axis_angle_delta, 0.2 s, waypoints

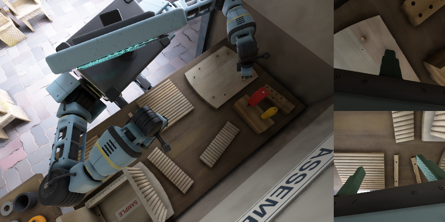R 403 -156 200, 0 0 -100, 0 -100 0, 110. L 545 405 65, 30 17 -94, 52 -86 1, 0. Base. Camera 556 -206 880, -26 22 -94, 77 64 -6

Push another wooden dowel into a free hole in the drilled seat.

left position: 0.0 0.0 -0.8; gripper: 0.0
base: 0.0 0.0 0.0
